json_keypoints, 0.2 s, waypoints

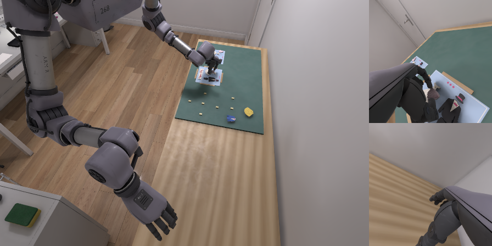R 486 -386 1040, 0 0 -100, 100 0 0, 96, tips 15 -12 123, 26 105 124, 5 106 125, -16 106 122, -40 102 103. L 244 481 859, 2 -2 -100, 6 -100 2, 13, tips 15 -26 109, 22 -63 110, 5 -44 64, -12 -42 57, -28 -39 52. Base. Camera 627 -488 1654, -31 53 -79, 84 53 3
{"right": {"points": [486.3, -385.9, 1159.5, 428.3, -386.1, 1039.5, 544.3, -386.1, 1039.5], "thumb": [15.0, -12.1, 123.1], "index": [25.9, 105.4, 124.4], "middle": [5.0, 106.3, 125.3], "ring": [-16.1, 106.2, 121.7], "little": [-39.7, 102.0, 103.2]}, "left": {"points": [241.7, 484.2, 979.4, 244.9, 465.1, 859.9, 242.8, 497.8, 859.1], "thumb": [15.1, -26.1, 108.5], "index": [22.4, -63.3, 109.7], "middle": [5.0, -44.4, 63.9], "ring": [-11.7, -42.0, 57.1], "little": [-27.6, -39.5, 51.8]}, "base": [0.0, 0.0, 0.000]}

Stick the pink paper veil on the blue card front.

{"right": {"points": [486.5, -385.9, 1159.6, 428.4, -385.9, 1039.6, 544.4, -386.0, 1039.5], "thumb": [15.0, -12.0, 123.1]}, "left": {"points": [245.6, 503.9, 975.5, 250.7, 493.3, 855.6, 241.9, 511.3, 855.3], "thumb": [16.5, -30.5, 107.3], "index": [22.3, -60.0, 107.8], "middle": [5.0, -44.5, 63.9], "ring": [-11.5, -41.2, 57.8], "little": [-27.2, -38.7, 52.4]}, "base": [-0.2, -0.1, 0.000]}
